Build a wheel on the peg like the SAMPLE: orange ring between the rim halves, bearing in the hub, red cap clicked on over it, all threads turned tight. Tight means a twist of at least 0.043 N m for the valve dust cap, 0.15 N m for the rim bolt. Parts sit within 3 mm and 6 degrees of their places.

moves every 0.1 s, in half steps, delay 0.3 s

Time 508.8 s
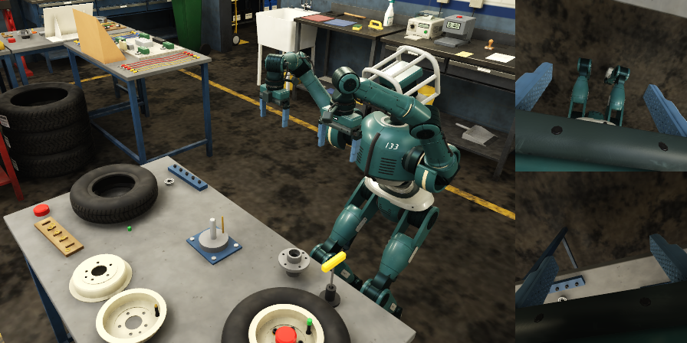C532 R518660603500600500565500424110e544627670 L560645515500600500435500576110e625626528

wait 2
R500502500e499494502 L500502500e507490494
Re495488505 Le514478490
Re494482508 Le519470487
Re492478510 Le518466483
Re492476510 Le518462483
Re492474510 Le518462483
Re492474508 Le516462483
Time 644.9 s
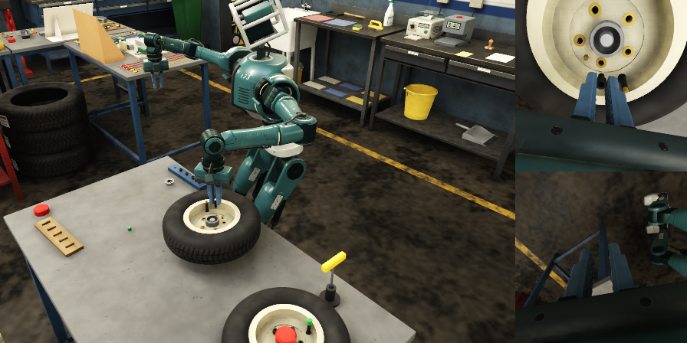C532 R385670716500600499594501535020e419643778 L469693517500600500403500526012e538642547

L501532496
L499528498
L500518500
hold
hold
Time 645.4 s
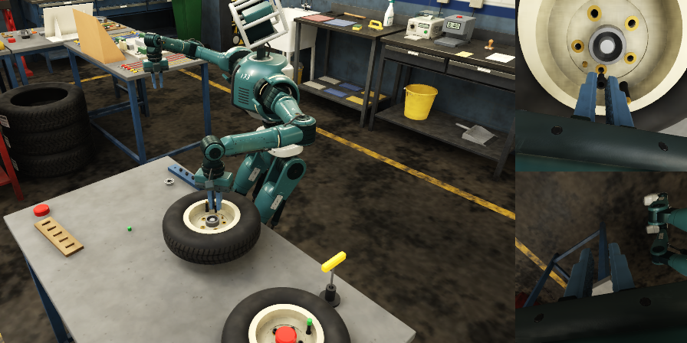C532 R385670716500600499594500535020e419643778 L469698516500600500403500526012e538642547

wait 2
L500502500
L500504500
L500508500
L500508500
L501508502
L501506502
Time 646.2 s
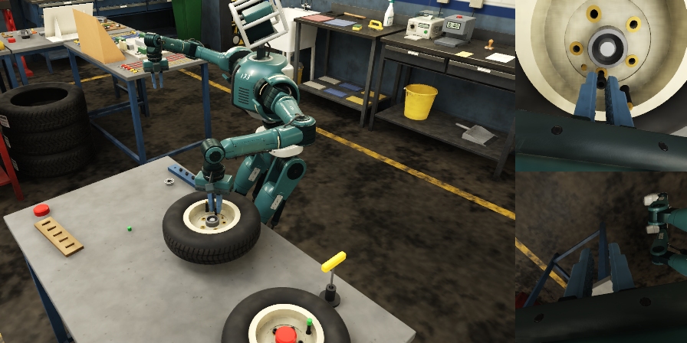C532 R385670716500600499594501535020e419643778 L469700516500600500403500526012e538643547

L502508499
L500508500
L500508500
L500508500
L500508500
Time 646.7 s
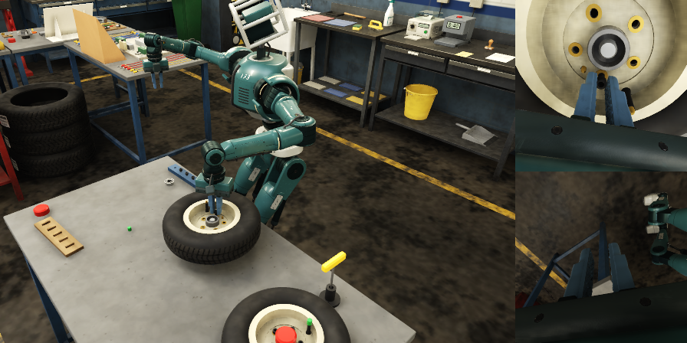C532 R385670716500600499594501535020e419643778 L469702517500600500403500526012e538643547

L501506502
hold
hold
L500500500
hold
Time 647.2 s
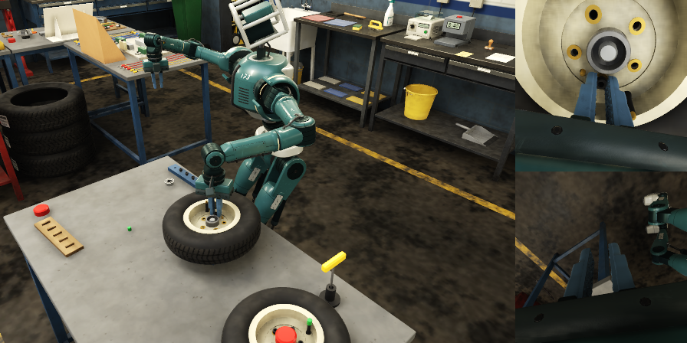C532 R385670716500600499594501535020e419643778 L469704516500600499403500526012e538643547

hold
hold
L500500500500500500510
L500500500500500500508
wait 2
L500494500
L500476500
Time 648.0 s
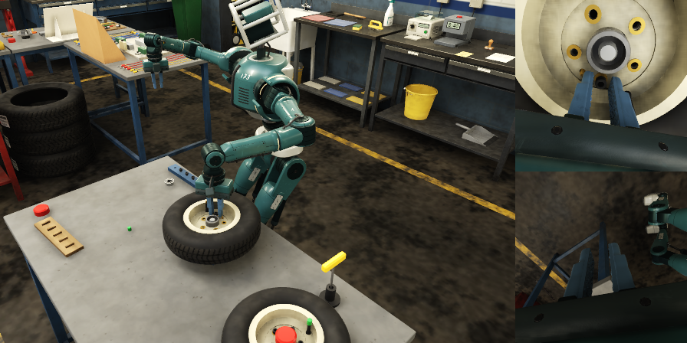C532 R385670716500600499594500535020e419643778 L469704516500600500403500526020e537643547

L501448502
L498414507502502499500
L491400521502506499504
L480420544500514500500
L467456571500522500500
